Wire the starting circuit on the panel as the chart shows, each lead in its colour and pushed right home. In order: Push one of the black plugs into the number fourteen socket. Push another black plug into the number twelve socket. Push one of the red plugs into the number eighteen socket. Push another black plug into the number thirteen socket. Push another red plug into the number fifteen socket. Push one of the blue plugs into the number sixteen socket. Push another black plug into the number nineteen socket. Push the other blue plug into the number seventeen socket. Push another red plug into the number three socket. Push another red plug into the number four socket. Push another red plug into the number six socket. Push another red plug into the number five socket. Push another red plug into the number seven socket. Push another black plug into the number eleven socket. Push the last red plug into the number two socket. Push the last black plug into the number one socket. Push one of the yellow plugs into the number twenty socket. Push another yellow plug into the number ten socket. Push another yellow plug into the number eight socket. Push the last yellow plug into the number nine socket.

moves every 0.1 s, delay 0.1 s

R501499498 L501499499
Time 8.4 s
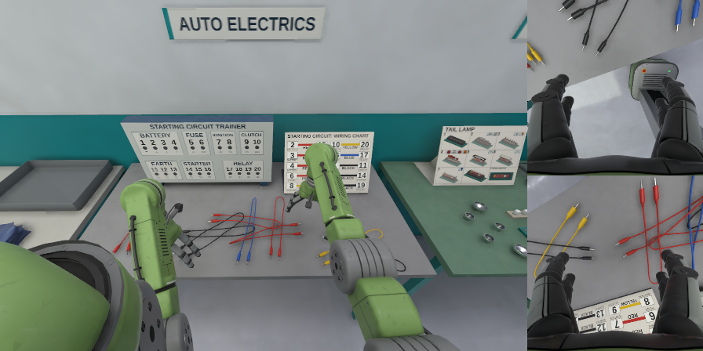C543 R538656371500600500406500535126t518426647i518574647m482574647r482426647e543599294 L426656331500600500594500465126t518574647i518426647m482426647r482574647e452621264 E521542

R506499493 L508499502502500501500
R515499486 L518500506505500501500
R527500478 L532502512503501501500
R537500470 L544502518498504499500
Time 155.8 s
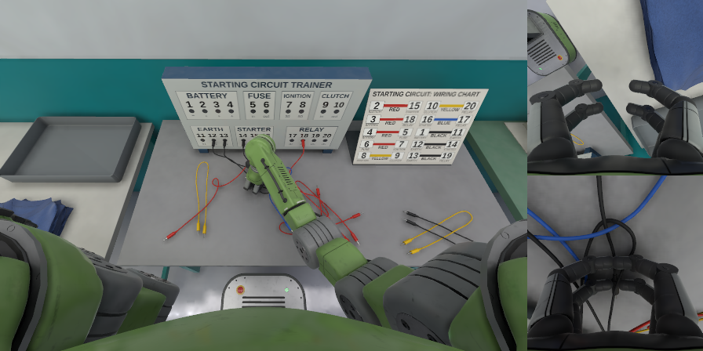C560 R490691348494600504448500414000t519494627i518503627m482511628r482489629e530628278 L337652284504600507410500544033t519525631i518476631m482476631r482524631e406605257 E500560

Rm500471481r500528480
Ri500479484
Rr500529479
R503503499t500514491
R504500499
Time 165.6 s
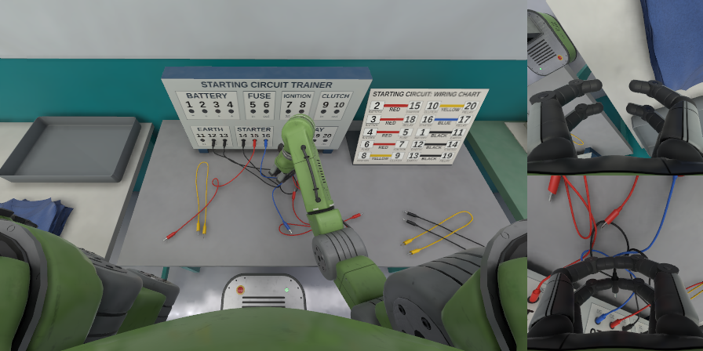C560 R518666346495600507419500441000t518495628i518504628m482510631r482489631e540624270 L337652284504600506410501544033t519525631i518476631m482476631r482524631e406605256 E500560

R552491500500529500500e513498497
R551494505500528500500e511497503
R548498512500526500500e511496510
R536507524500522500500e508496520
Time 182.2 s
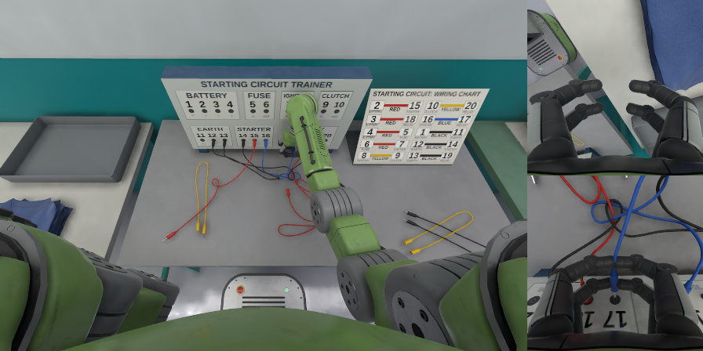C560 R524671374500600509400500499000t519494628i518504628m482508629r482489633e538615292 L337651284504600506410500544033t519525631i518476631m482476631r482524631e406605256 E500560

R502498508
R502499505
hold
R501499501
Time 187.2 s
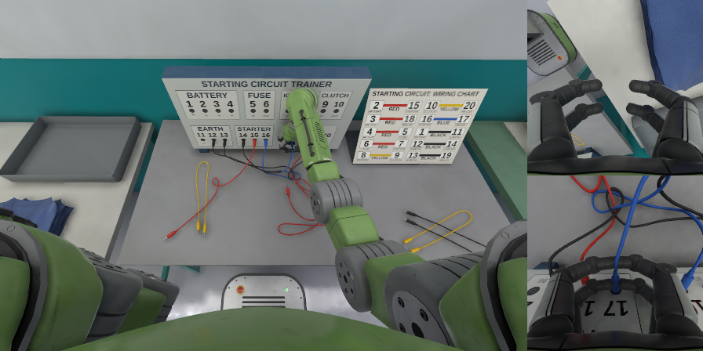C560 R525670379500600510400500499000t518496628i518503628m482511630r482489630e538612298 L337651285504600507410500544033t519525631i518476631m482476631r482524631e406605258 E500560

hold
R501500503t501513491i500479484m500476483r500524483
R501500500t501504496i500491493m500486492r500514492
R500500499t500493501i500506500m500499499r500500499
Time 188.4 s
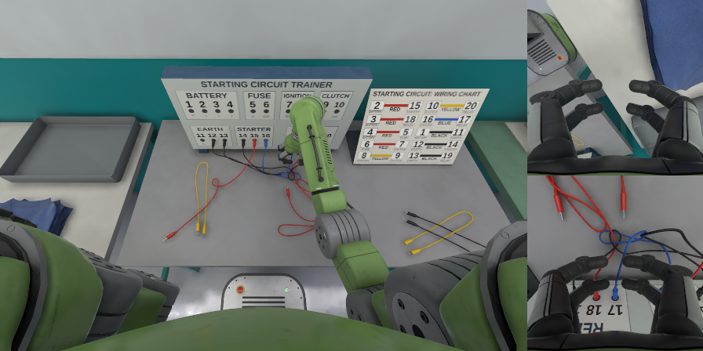C560 R525661357500599511400500496017t518484631i518517631m482517631r482484631e540616279 L337651284504600506410501544033t519525631i518476631m482476631r482524631e406605256 E500560

R493531451497494500500t500497500i500502500m500503500r500497500
R492540461497495500500t500491500i500508500m500508500r500492500
R495537470498496500500t500492500
R497527479
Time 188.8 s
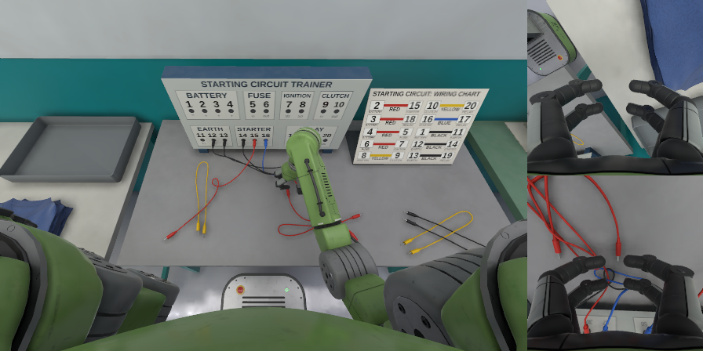C560 R522673338499600508401500489026t518479631i518520631m482521631r482479631e542623262 L336651284504600506410501544033t519525631i518476631m482476631r482524631e406605257 E500560

R499517485
R500508492
hold
hold
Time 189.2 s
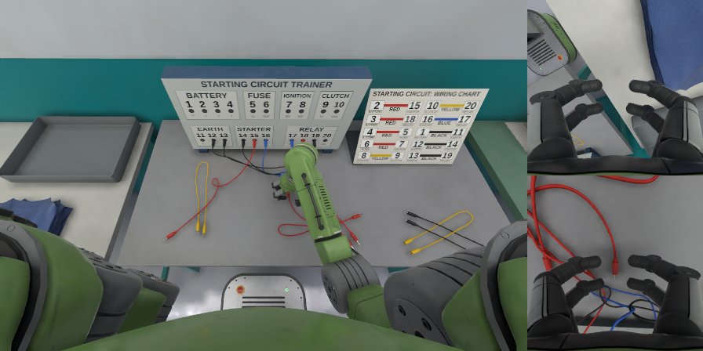C560 R521679333499600507401500487033t518475631i518524631m482524631r482476631e544626255 L336651284504600506410500544033t519525631i518476631m482476631r482524631e406605256 E500560

hold
R501508498500501500500t500506500i500495500m500495500r500506500
R501516496500502500500
R501520494499502500500i500495500m500495500
R501519495500502500500t500501499i500497499m500497499r500503498
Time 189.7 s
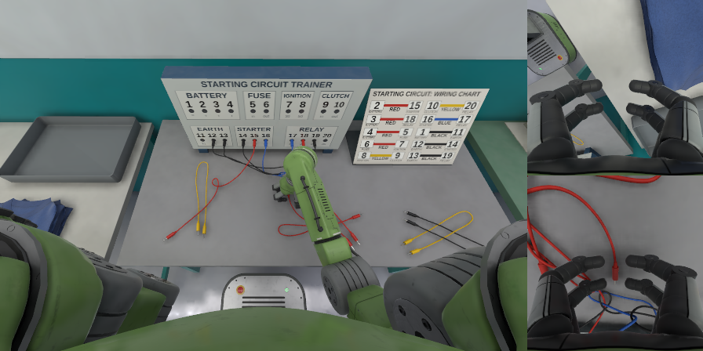C560 R521684333499600507401500489024t518481631i518520631m482521631r482481631e544627255 L336651284504600506410500544033t519525631i518476631m482476631r482524631e406605256 E500560

R501517497t500505497i500491496m500491496r500509495
R500514498t500502500i500497500m500496500r500503500
R500510499t500502501i500498501
R501507499t500500501i500498501m500499501r500501501
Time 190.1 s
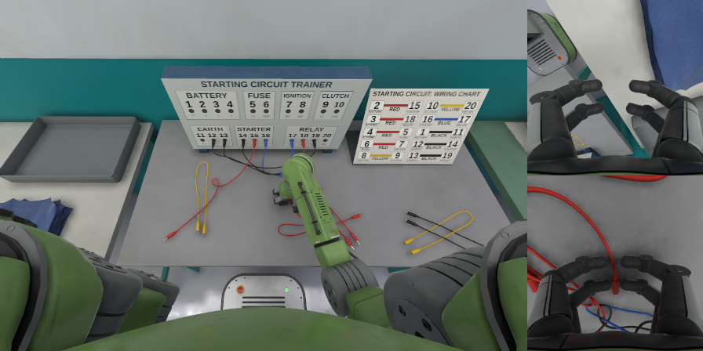C560 R521690332500600507400500490015t518484629i518515629m482515629r482486629e544629254 L336651284504600506410500544033t519525631i518476631m482476631r482524631e406605256 E500560

R501503500t500505498i500491496m500491496r500509496
R501503499t500508496i500486493m500486492r500514492
R501503499t500507498i500490496m500489495r500511495
Ri500495499m500491497r500509497
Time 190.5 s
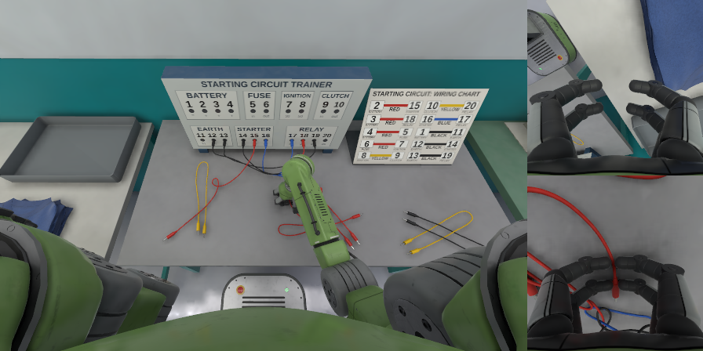C560 R521692332500600507400500490000t518489627i518506625m482511628r482489628e544629254 L336651284504600506410500544033t519525631i518476631m482476631r482524631e406605257 E500560

Rt500503500i500496500m500490497r500510497
Rt500504499i500494498m500489496r500511495
Rt500506498i500493497m500487494r500513494
Ri500492496m500486493r500514493
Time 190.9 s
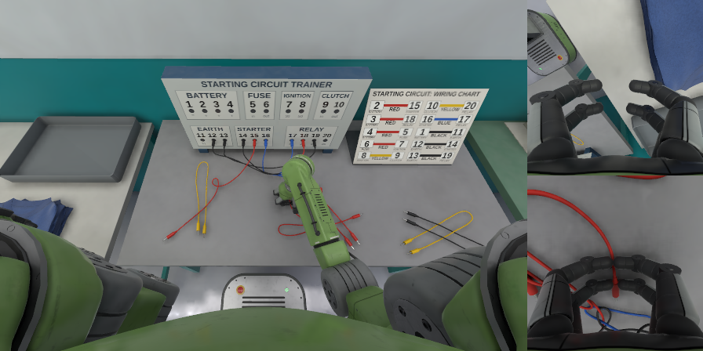C560 R521691332500600507400500490000t518490628i518506627m482511629r482489629e544629254 L337651284504600506410500544033t519525631i518476631m482476631r482524631e406605257 E500560

Rt500507497i500491495m500485493r500515492
Rt500508496i500490494m500484492r500516491
Ri500489494m500483492r500517491
Rt500509495i500488493m500483491r500518490
R501501499i500487492m500482490r500519489
R501491499t500510494i500486491m500481489r500520488
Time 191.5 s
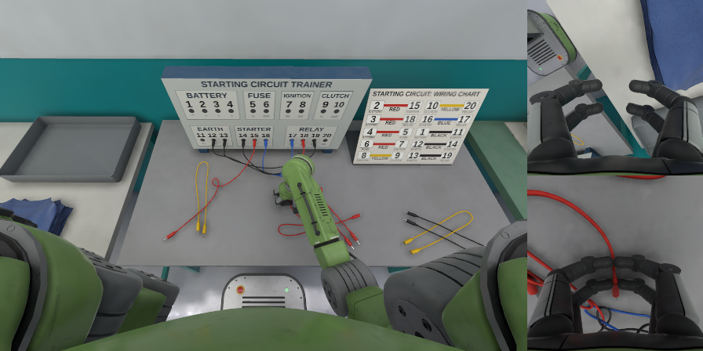C560 R521691332500600507400500490000t518491629i518506628m482511629r482489630e544629254 L337651284504600506410500544033t519525631i518476631m482476631r482524631e406605257 E500560

R501478499t500511494i500485491m500480489
R499461500500501501500t500511493i500484490m500479487r500522486e499493504
R495452500t500512492i500483489m500478486r500523485
R483447504500501500500t500513491i500482488m500477485r500524484
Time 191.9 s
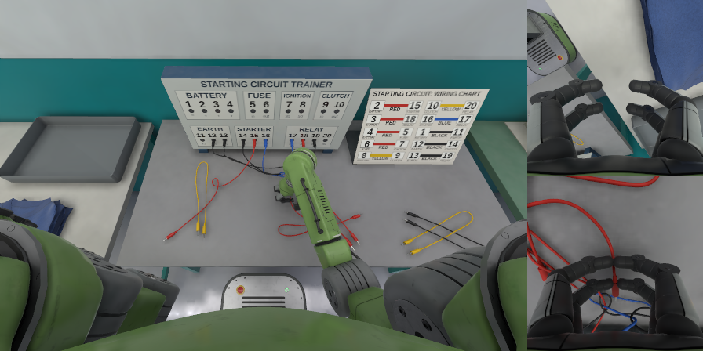C560 R521680332499600507400499491000t518491630i518505628m482510630r482489631e544627253 L336651284504600506410501544033t519525631i518476631m482476631r482524631e406605256 E500560

R471449507i500482487m500476484r500525483
R460454509500501500500t500514490i500481486r500525482
R453457511500502500500t500515489i500480485m500475482r500526481
R451459511500502500500m500474481r500527480
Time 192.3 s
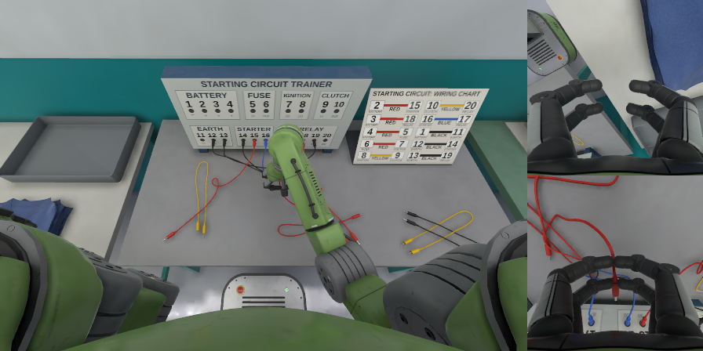C560 R507661335499600508400500493000t518491630i518505629m482510631r482490631e540620261 L336651284504600506410500544033t519525631i518476631m482476631r482524631e406605256 E500560

R451460511500502500500t500516489i500479484m500473481
R452460510500502501500t500516488i500478483m500473480r500528479
R452460510t500517488i500477483m500472479r500529478
R452460510501501501500t500517487i500476481m500471478r500530477
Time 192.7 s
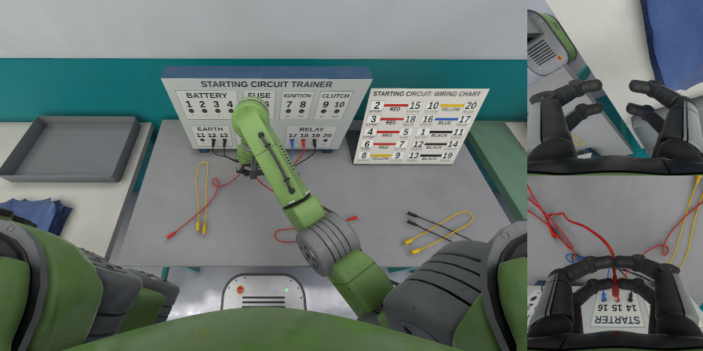C560 R487645339500600508400500496000t518492630i518506629m482510631r482490632e529608272 L337651284504600506410500544033t519525631i518476631m482476631r482524631e406605256 E500560

R451460510501502501500t500518486m500471477r500530476
R451462513501502501500i500475480m500470477
R453466519e464468527
R464483531501501501500
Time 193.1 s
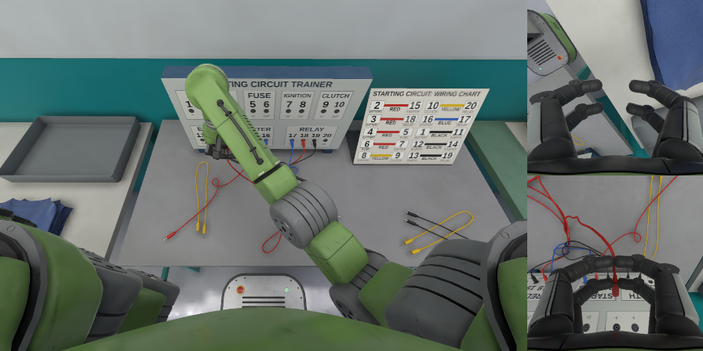C560 R467629344500600508400501498000t518492631i518506629m482510631r482490632e516593282 L337651284504600506410500544033t519525631i518476631m482476631r482524631e406605256 E500560

R475500542r500531475
R489512545m500470476
R498515540
R503511530
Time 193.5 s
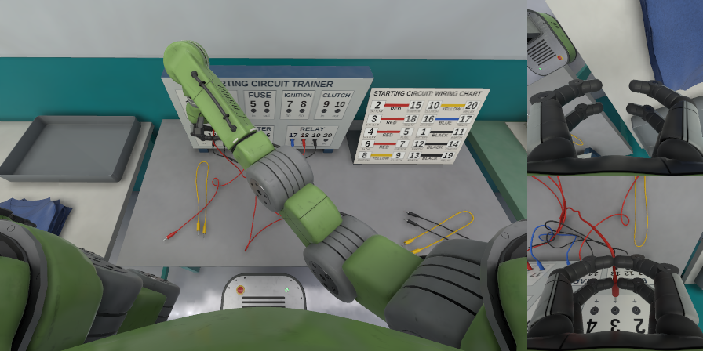C560 R457629360501600507400501499000t518492631i518505630m482510631r482490632e505584295 L337651284504600506410500544033t519525631i518476631m482476631r482524631e407605256 E500560

R503505520
R503501510
hold
hold
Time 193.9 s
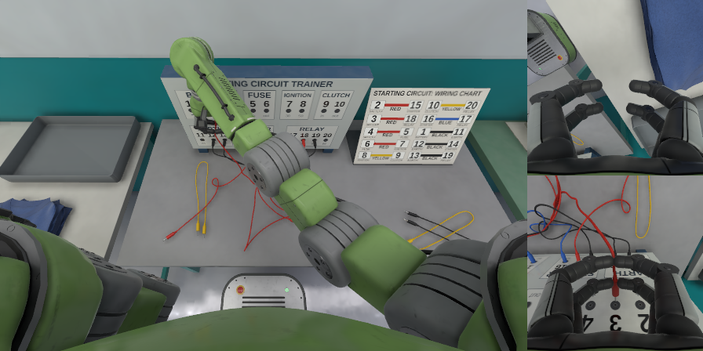C560 R457631368500600508400500499000t518492631i518505630m482510631r482490632e503582301 L337651284504600506410500544033t519525631i518476631m482476631r482524631e406605256 E500560

hold
hold
hold
hold
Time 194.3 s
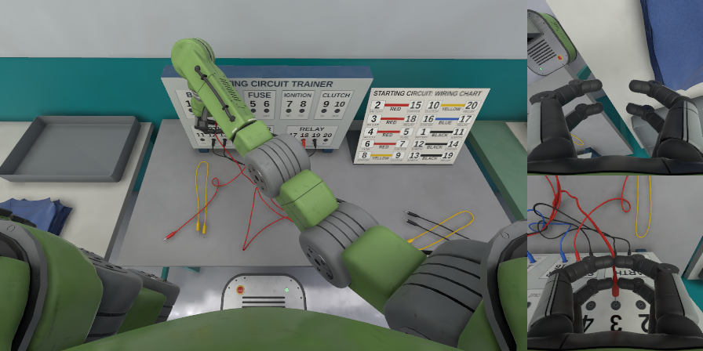C560 R457631368500600509400500499000t518492631i518505630m482510631r482490632e504583301 L337651284504600506410501544033t519525631i518476631m482476631r482524631e406605256 E500560

hold
hold
hold
hold
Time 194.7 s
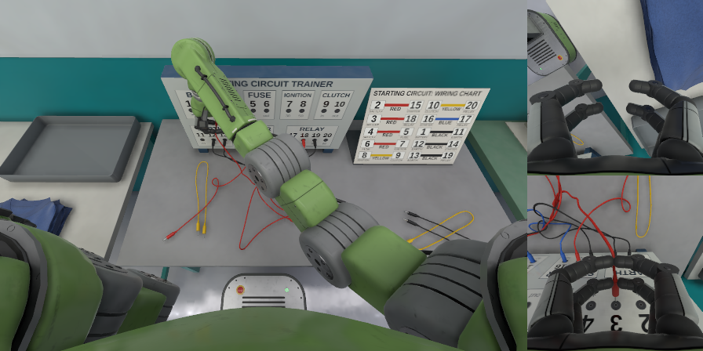C560 R457631368500600509400500499000t518492631i518505630m482510631r482490632e504583301 L337651284504600506410500544033t519525631i518476631m482476631r482524631e406605256 E500560

hold
R502499501
R502499504
R502499505
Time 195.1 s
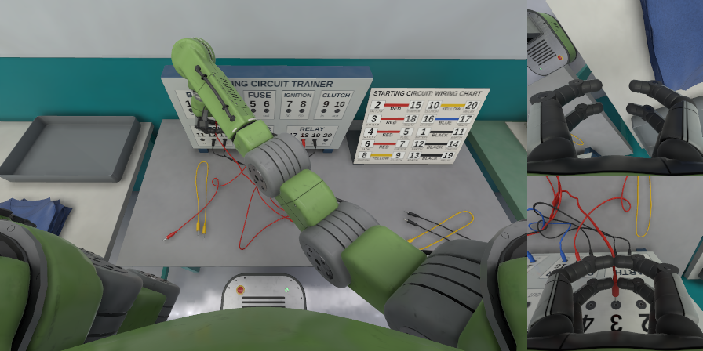C560 R458631369500600509400500499000t518492631i518505630m482510631r482490632e504583302 L337651284504600506410500544033t519525631i518476631m482476631r482524631e406605256 E500560

R501498505
R501498507
R501497508
R502498505
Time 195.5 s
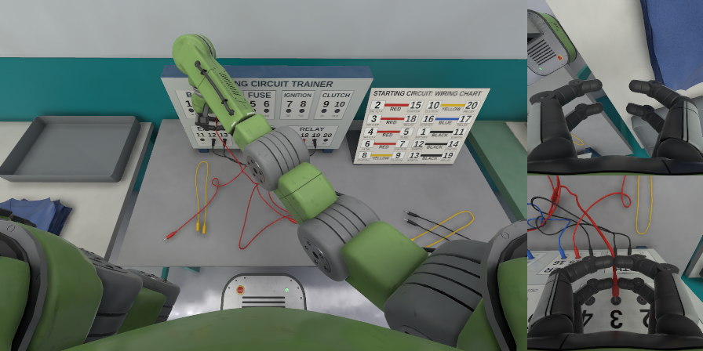C560 R458631372500600509400500498000t518492631i518505630m482510632r482490632e503580304 L337651284504600506410500544033t519525631i518476631m482476631r482524631e406605256 E500560

hold
hold
hold
hold
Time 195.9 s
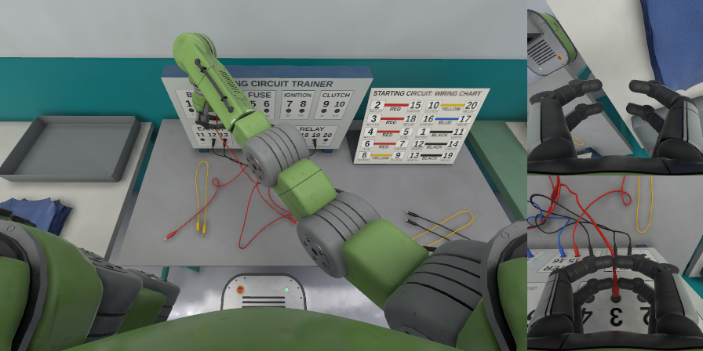C560 R458631373500600509400500498000t518492631i518505630m482510632r482490632e503579305 L337651284504600506410500544033t519525631i518476631m482476631r482524631e406605256 E500560

R501498503
R501497506
R501497509
R502497511
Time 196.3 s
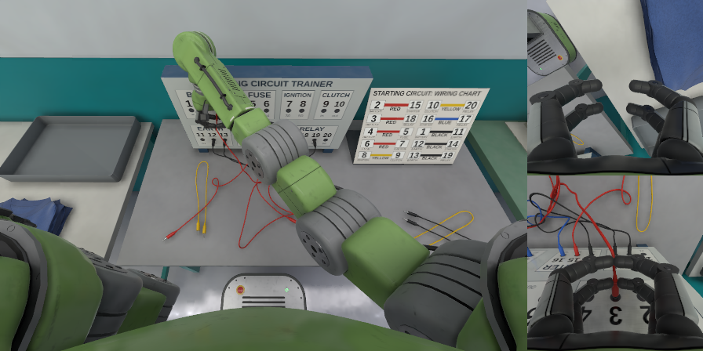C560 R457631374500600509400500498000t518492631i518505630m482510631r482490632e502578306 L337651284504600507410500544033t519525631i518476631m482476631r482524631e406605257 E500560

R502498511
R502499509
hold
hold
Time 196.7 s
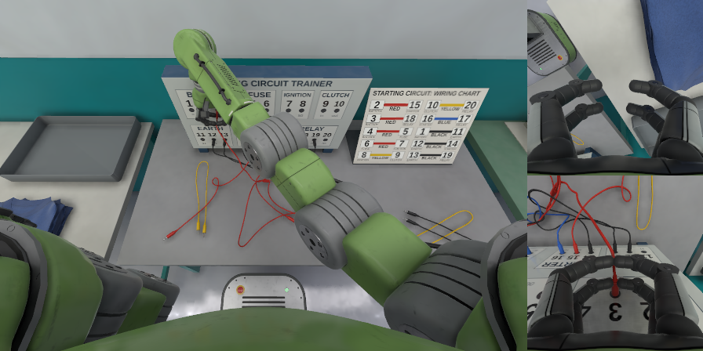C560 R457631377500600509400500498000t518492631i518505630m482510631r482490632e502576309 L337651285504600507410500544033t519525631i518476631m482476631r482524631e406605257 E500560

hold
hold
hold
hold
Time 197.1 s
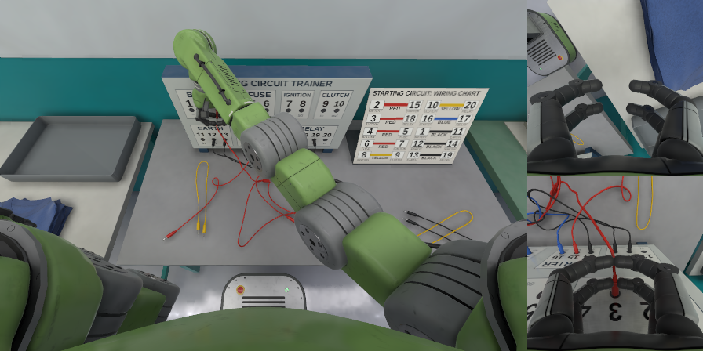C560 R457631377500600509400500498000t518492631i518505630m482510631r482490632e502576309 L337651285504600507410500544033t519525631i518476631m482476631r482524631e406605258 E500560

hold
hold
hold
hold
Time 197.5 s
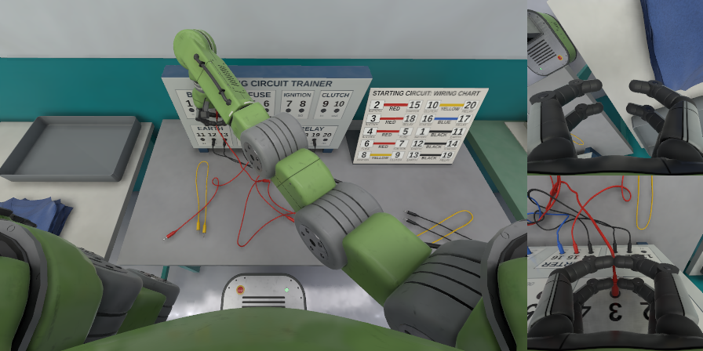C560 R457631377500600509400500498000t518492631i518505630m482510631r482490632e502576309 L337651285504600507410500544033t519525631i518476631m482476631r482524631e406605258 E500560

hold
hold
hold
Ri500475479
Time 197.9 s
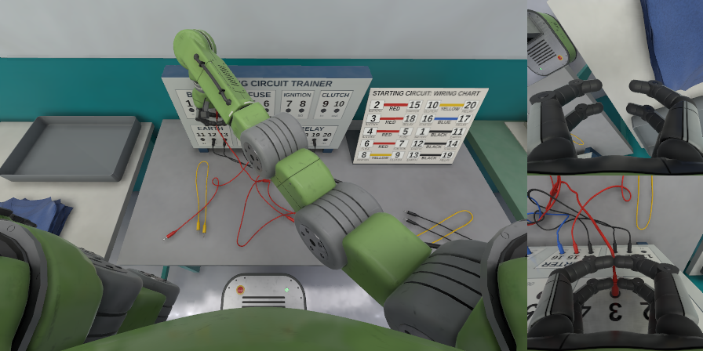C560 R457631377500600509400500498000t518492631i518505630m482510631r482490632e502576309 L337651285504600507410500544033t519525631i518476631m482476631r482524631e406605258 E500560

hold
hold
hold
hold
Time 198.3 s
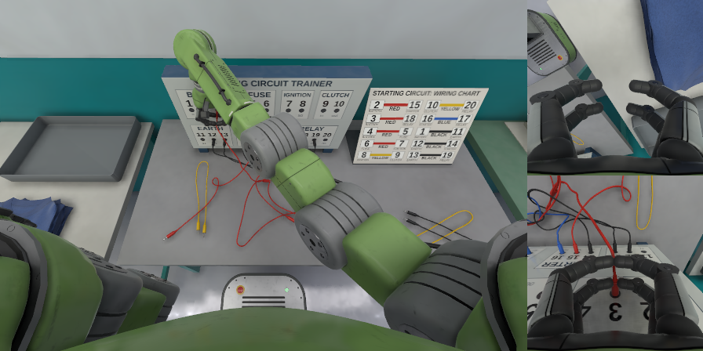C560 R457631377500600509400500498000t518492631i518505630m482510631r482490632e502576309 L337651285504600507410500544033t519525631i518476631m482476631r482524631e406605258 E500560

hold
hold
hold
hold
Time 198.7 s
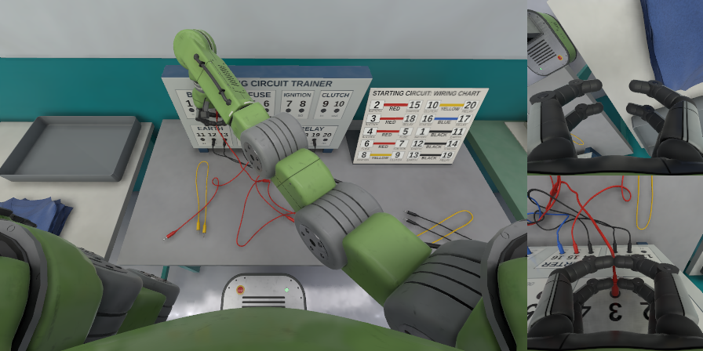C560 R457631377500600509400500498000t518492631i518505630m482510631r482490632e502576309 L337651285504600507410500544033t519525631i518476631m482476631r482524631e406605258 E500560

hold
hold
hold
R502498503
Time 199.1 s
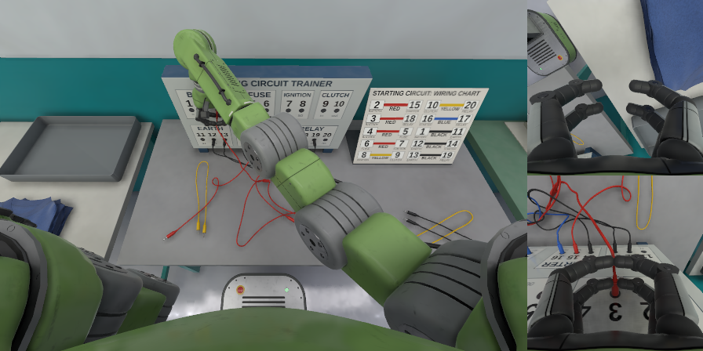C560 R457631377500600509400500498000t518492631i518505630m482510631r482490632e502576309 L337651285504600507410500544033t519525631i518476631m482476631r482524631e406605258 E500560

R502499500t500513489i500481485m500476482r500525481
R502499499t500502496i500496495m500491493r500510492
R502498497t500494499i500509500m500504498r500497497
R502491490t500492500i500511501m500507499r500494498
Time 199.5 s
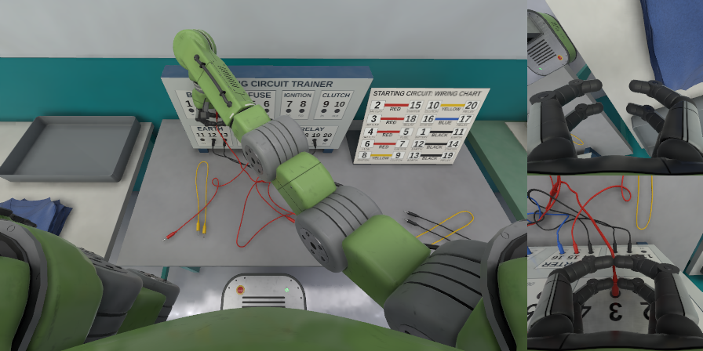C560 R457630375500600509400500498000t518491630i518506629m482510631r482490632e502577307 L337651284504600506410501544033t519525631i518476631m482476631r482524631e406605256 E500560

R502483480t500491502i500512503m500507500r500493500
R501478465500501500500t500496501i500506502r500495501
R501478452m500501500r500499500
R503484441498503499500t500501500
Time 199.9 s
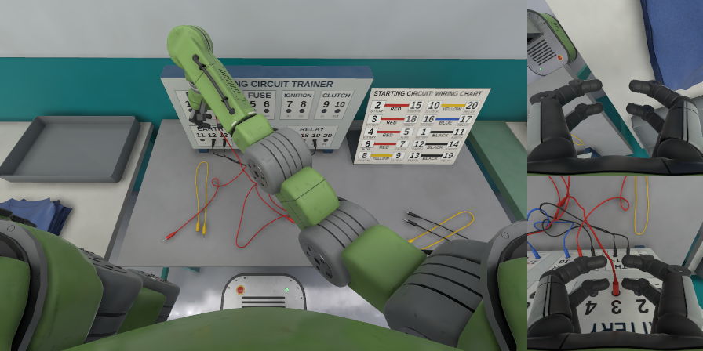C560 R457624365499600510400499499018t518483631i518517631m482517631r482483630e504579301 L337651284504600506410501544033t519525631i518476631m482476631r482524631e406605255 E500560

R508495438496504499500i500499500m500499500r500501500
R519515447495506499500
R529534460495506500500t500497500i500503500m500503500r500497500
R533548471495507500500t500493500i500507500m500507500r500493500
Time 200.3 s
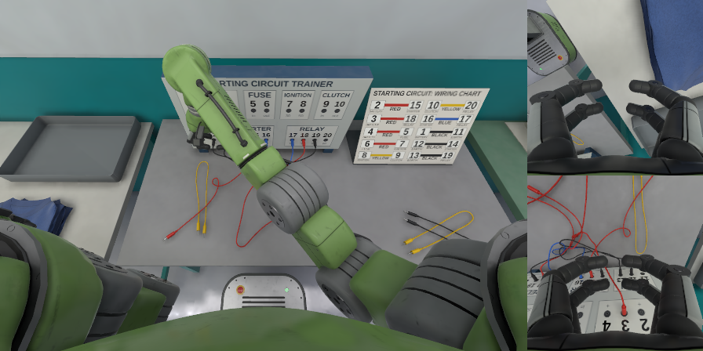C560 R462625344500600507400499506016t518484631i518516631m482516630r482484630e510584286 L337651284504600507410501544033t519525631i518476631m482476631r482524631e407605257 E500560

R532554477495507500500e524537479 Le499499500
R530557479495507499500
R528557480495507499500
R527556481496507500500
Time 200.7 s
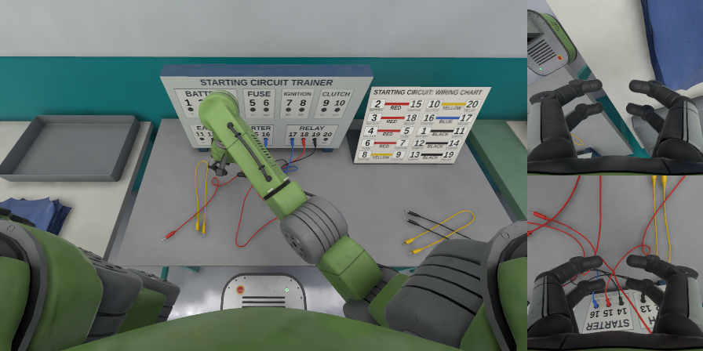C560 R474646335500600501401500515030t518477631i518523631m482523631r482478630e521598276 L337650284504600506410501544033t519525631i518476631m482476631r482524631e406604256 E500560

R526556481497506501500
R520551485498504501500
R512543491499503500500
R501530498
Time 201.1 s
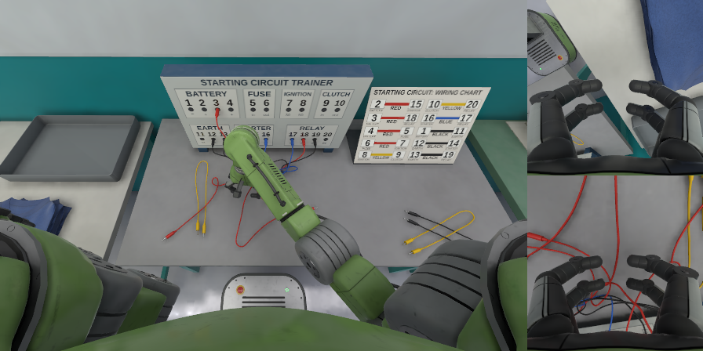C560 R483668329499600497403500523030t518477631i518523631m482523631r482477630e529609269 L337650284504600506410500544033t519525631i518476631m482476631r482524631e406604256 E500560

R495519502
R494508503
hold
hold
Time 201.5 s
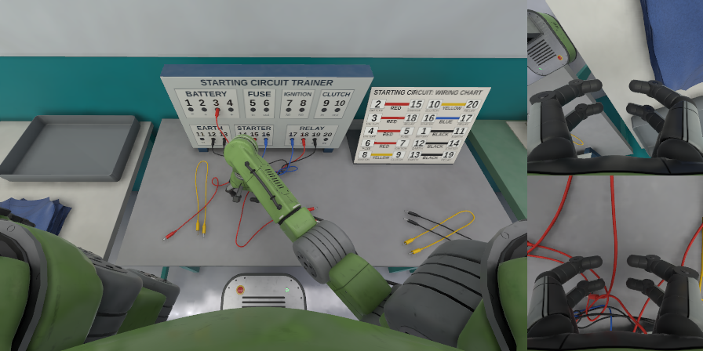C560 R482675329500600497403500524030t518477631i518523631m482523631r482477630e528613269 L337650284504600506410501544033t519525631i518476631m482476631r482524631e406604256 E500560

hold
hold
R504511504508505498500t500504500i500497500m500497500r500503500
R506522509515509496500t500503499i500497499m500497499r500503499
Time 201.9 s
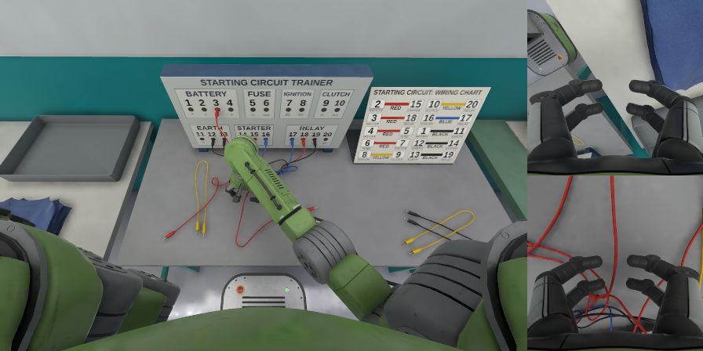C560 R482675330500600498403500524030t518477631i518523631m482523631r482477630e528613269 L337650284504600506410500544033t519525631i518476631m482476631r482524631e406604256 E500560

R505521507513507496500t500508497i500489495m500490496r500510496
R502512503t500504500i500496500m500496500r500504500
R501507500i500496501m500496501r500503501
R501506499i500498502m500498502r500502502
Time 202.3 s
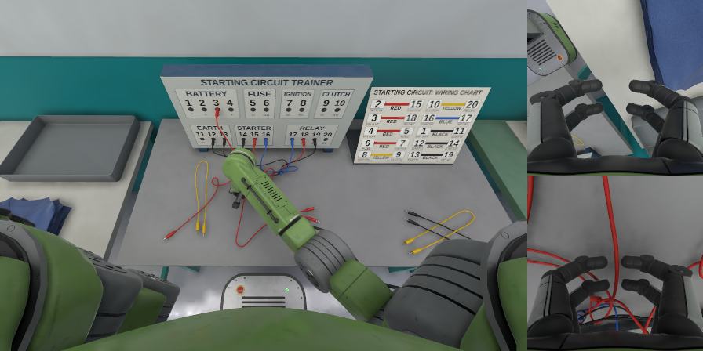C560 R483683333504599511405500532016t518484629i518516629m482516629r482484629e529618266 L337650284504600506410500544033t519525631i518476631m482476631r482524631e406604256 E500560

Rt500502501i500496501m500496501r500504501
Rt500503500i500495500m500495500
R501499499t500504500i500495500m500495500r500505500
Rt500504500i500495500m500495500r500505500
